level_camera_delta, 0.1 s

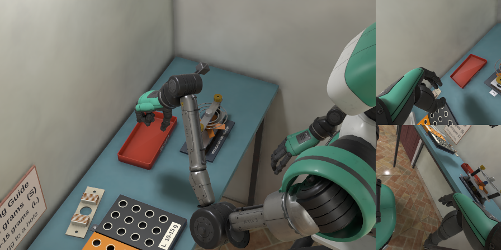R 327 1344 1187, 0 100 1, -99 0 -17, 96, tips 15 -12 123, 21 106 124, 4 106 125, -12 107 122, -28 104 102. L -82 1071 1101, 0 100 0, 81 0 -58, 29, tips 15 -25 124, 23 -68 125, 6 -69 126, -10 -40 66, -21 -39 60. Base. Camera 2123, 0 70 71, 100 0 0

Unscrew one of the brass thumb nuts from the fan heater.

R500500501500500500500t500500500m500500500r500500500l500500500 L500500501500500500501t500500500i500500500m500500500r500500499l500500500 B509486473
